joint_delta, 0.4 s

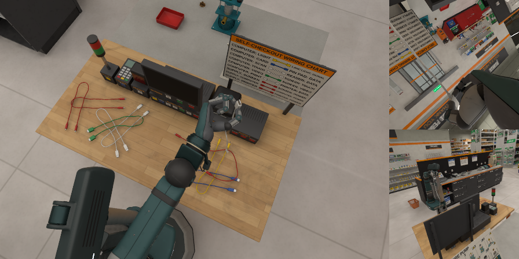R joints -82 -3 84 0 -97, 182 582 1517, 70 68 20, -70 72 1, 5, tips 17 31 108, 19 57 109, 6 45 62. Torso joints 570. Base. Camera 189 276 2088, -14 32 -94, 91 40 0

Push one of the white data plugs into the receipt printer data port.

R500500500500500495t500512493i503481485m500500500 B500500500
